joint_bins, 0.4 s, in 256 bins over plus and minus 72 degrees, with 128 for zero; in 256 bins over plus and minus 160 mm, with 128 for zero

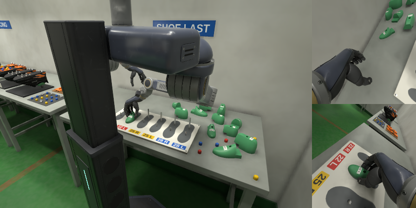R joints -17 62 -86 76 82 -53 -20, 234 242 38, -14 -4 -99, -31 95 1, 36, tips 15 20 125, 21 71 126, 4 71 125, -12 65 121, -28 68 109. L joints 96 74 -84 107 83 -64 -12, 423 378 157, 0 0 -100, -94 34 0, 64, tips 15 -8 124, 21 -87 126, 4 -86 125, -12 -87 122, -28 -89 109. Torso joints 592. Base. Camera -311 -438 545, 67 59 -45, 66 -75 0

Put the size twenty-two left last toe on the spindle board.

129 136 130 135 131 123 136 147 128 121 128 128 136 128 128 136 128 128 138 128 129 138 128 128 128 128 128 128 128 128 170 128 128 128 128 128 128 128 128 128 128 128 128 128 128 128 129 128 128 128
